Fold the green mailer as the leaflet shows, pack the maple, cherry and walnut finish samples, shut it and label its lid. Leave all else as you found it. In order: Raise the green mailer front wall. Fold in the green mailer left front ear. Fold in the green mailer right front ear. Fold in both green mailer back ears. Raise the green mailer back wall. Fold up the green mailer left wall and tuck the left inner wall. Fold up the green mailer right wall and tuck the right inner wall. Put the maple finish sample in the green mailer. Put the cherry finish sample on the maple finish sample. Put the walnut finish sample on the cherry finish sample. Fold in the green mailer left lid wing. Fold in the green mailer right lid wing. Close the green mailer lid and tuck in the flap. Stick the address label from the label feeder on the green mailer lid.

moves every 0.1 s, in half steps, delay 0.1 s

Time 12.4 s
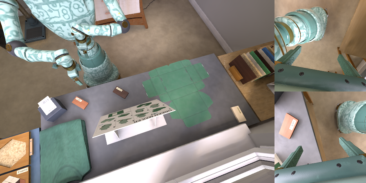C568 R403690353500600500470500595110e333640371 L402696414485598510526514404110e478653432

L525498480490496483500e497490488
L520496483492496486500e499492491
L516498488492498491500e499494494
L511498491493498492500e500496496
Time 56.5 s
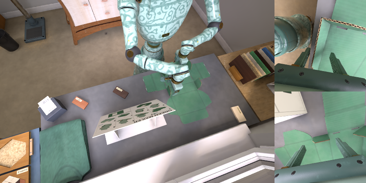C568 R560699335500600500474500597090e496647368 L582713392500600501526501404059e639659437

R499550502497498501500 L504500495500500500471
R500542500 L502498494499498502500
R502524501
hold
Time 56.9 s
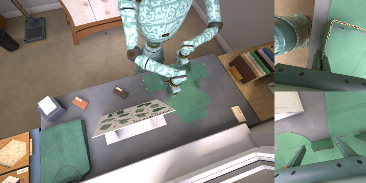C568 R560710335499600500473500596090e498651371 L583712390500600500527500404003e639659437

hold
hold
hold
R496500511
R494498521
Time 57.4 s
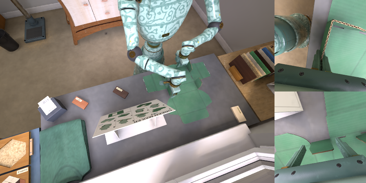C568 R561711335500600499473500596090e498651371 L583713390500600500527499404003e639659437

R494490521
R495480519
R495474519
R496474522
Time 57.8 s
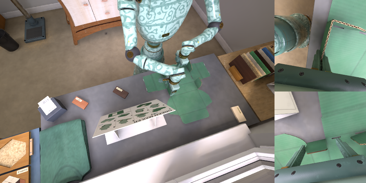C568 R559710339500600499473501596090e494652372 L583713390500600500527500404003e639659437

R494474528
R492476533
R491482537e483506505
R489486541504500501493e485508507
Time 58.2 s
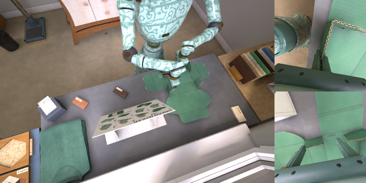C568 R558702345500600498473502596091e490652371 L583713391500600500525500403003e639659437

R490494545
R489504547506500502476
R488514545
R489526541508500501490
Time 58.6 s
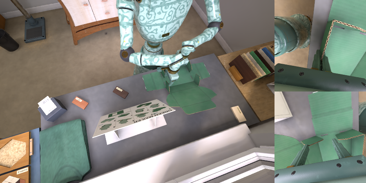C568 R556698351501600496474504596071e486653372 L583713391500600501525501403003e639659437

R489532534
R491534529
R492534523508500503500
R496534518506500502503
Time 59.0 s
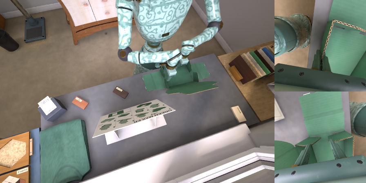C568 R554699360501600496474504596056e483654374 L583713391500600500525500403003e639659437

R501534513
R511532510508498503505
R516524508
R521518508506500502506
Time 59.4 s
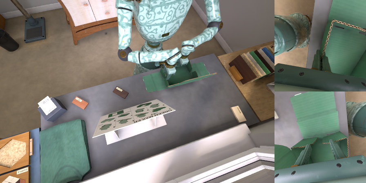C568 R555702363501600496473504596055e484656375 L583713390500600499528499404003e639659437

R517522506
R513524505
hold
R503522499
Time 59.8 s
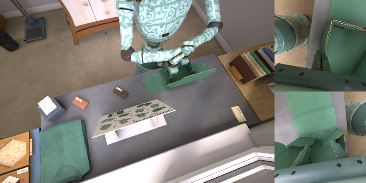C568 R559702365500600498473502596061e488656375 L583713390500600500528500404003e639659437

hold
hold
hold
L499500504500502500512
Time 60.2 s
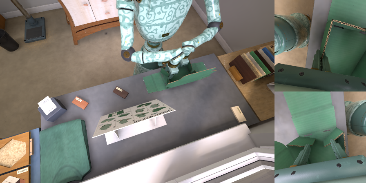C568 R559702365500600499473501596061e488656375 L583713390500600500528500404003e639659437

hold
hold
hold
L501500498500500500540
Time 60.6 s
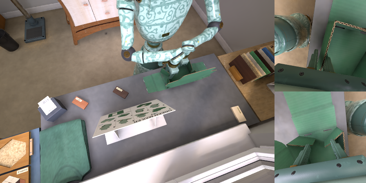C568 R559703365500600498473502596061e488656375 L583712391500600500527500404015e639659437

L501496498500500500540
L501494498500500500526
L501494496
L501494498
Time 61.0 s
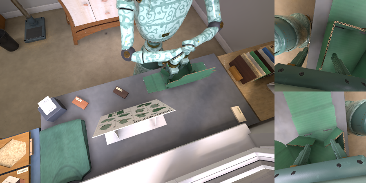C568 R559703365500600498473502596061e488656375 L583712391500600499527499404070e639659437

L499494497
L499482497
L501462498
L503438499
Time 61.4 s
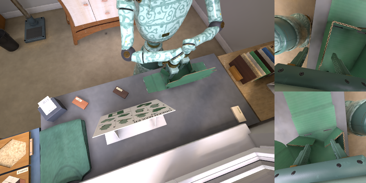C568 R559703365500600498473502596061e488656375 L583708390500600499527499404070e640658436

L503414499
L524414498502496501500
L562436495503488499500e552452502
L581460496502474501460e557464525
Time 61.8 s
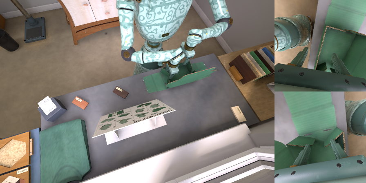C568 R559703365500600498473502596061e488656375 L587691391500600499529499404070e646648430

L578482497502456501460e551474534
L568494495503444499460e541480532
L562498495501440498466
L560502494500440500500
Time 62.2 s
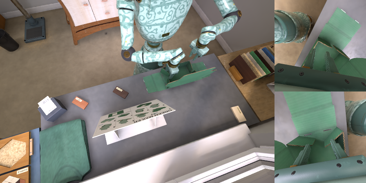C568 R559703365500600498473502596061e488656375 L603687390500600500561500421013e657642437

L562508495500442500500
L566518495500442500500
L572528495500442500500
L579538495502442501500
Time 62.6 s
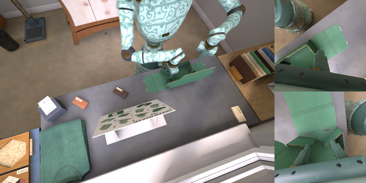C568 R559703365500600498473502596061e488656375 L617690390500600499590500456000e663639444

L585548495500440500500e512510547
L589554497500440500500
L591556497500442500500
L581550496500450500500
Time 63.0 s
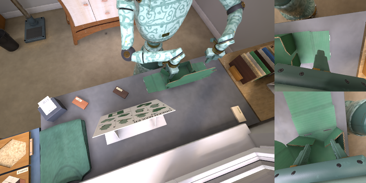C568 R559703365500600498473502596061e488656375 L634699389500600500600500495000e666640454

L563540496498460499500
L540524496498474499500
L516510497501490498500
L503502499501498498500
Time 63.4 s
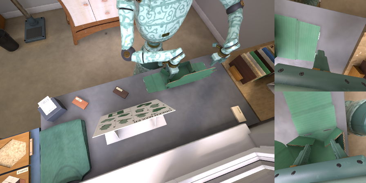C568 R559703365500600498473502596061e488656375 L649708389500600500596501527000e667641458

L499500497
hold
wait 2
L500502496
L500502494
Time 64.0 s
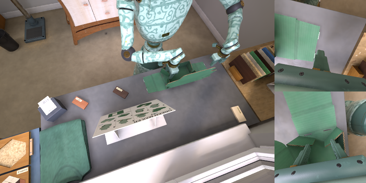C568 R559703365500600498473502596061e488656375 L649708389500600500596500527000e667641458

L500500496
hold
hold
L504526500500498500500
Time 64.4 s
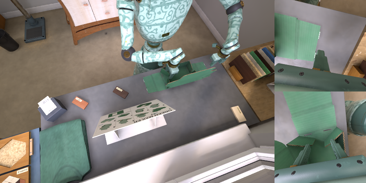C568 R559703365500600498473502596061e488656375 L648708389500600500596500527000e667641458

L506548502
L504546501501498503500
L503534499
L502526501
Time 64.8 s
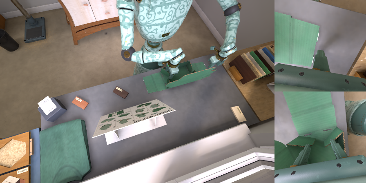C568 R559703365500600498473502596061e488656375 L649716389499600500596501529000e665644458

L500520500
L499512497
hold
hold
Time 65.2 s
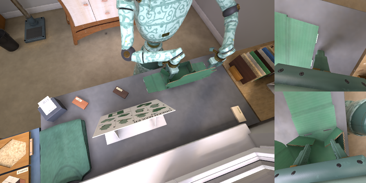C568 R559703365500600498473502596061e488656375 L650719390499600500596501528000e664646458

L493506495500500500500
L488504493
L481504493
L481502493
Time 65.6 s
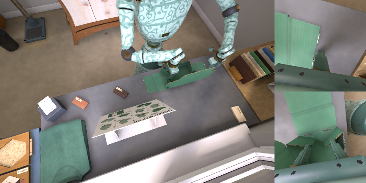C568 R559703365500600498473502596061e488656375 L649719389500600500596500529000e663646457

hold
L493502495
hold
hold
L493490495
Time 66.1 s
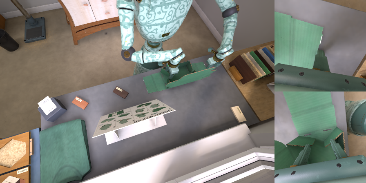C568 R559703365500600498473502596061e488656375 L647719389500600500596500528000e663646457

L491478495
L489470496
L483466494
L479466492
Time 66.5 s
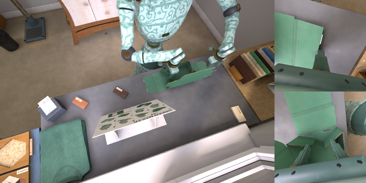C568 R559703365500600498473502596061e488656375 L646714388500600500596500529000e664645457

L474466490
L466468489
L460472487
L454484485
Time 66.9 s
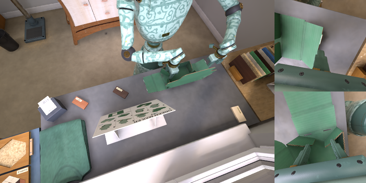C568 R559703365500600498473502596061e488656375 L642707387501600500596499529000e665642455

L451502484
L460530487
L479548492
L491552497
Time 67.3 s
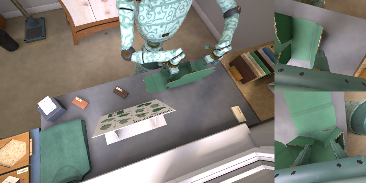C568 R559703365500600499473501596061e488656375 L634709385500600500596500528000e662644451

L492554497
L491556497
L491532495
L489514496
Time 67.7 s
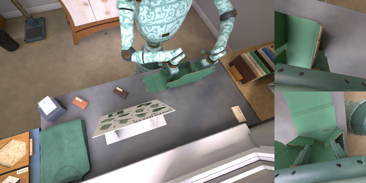C568 R559703365500600499473501596061e488656375 L632719384499600500596501528000e659649450

L487504495
L489504496
hold
L491504497
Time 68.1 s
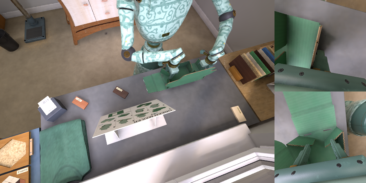C568 R559703365500600498473502596061e488656375 L631719384500600500596500529000e658650450

hold
hold
L491490497
L491478497
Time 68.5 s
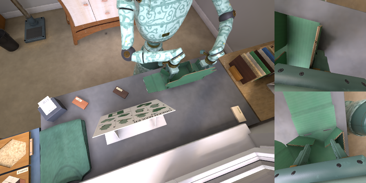C568 R559703365500600498473501596061e488656375 L631719384500600500596500528000e657650449

L492470497
L489468496499500502500
L486468493497500508500
L480466490496500518500
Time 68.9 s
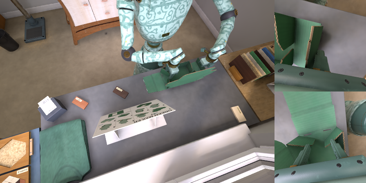C568 R559703365500600499473501596061e488656375 L629713383498600499596502528000e659648449

L474468490493500531500
L468472488488500545500
L458480487486500550500
L454488485486500550500
